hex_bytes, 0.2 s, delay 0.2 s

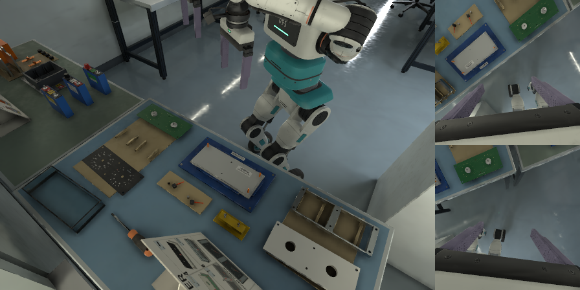R -107 454 1045, 0 100 0, -43 0 90, 128. L 58 467 718, 0 100 0, -43 0 90, 128. Base. Camera 748, 0 76 65, 100 -1 0

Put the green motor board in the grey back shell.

8008008008008008000008008008008008008000008008008C5
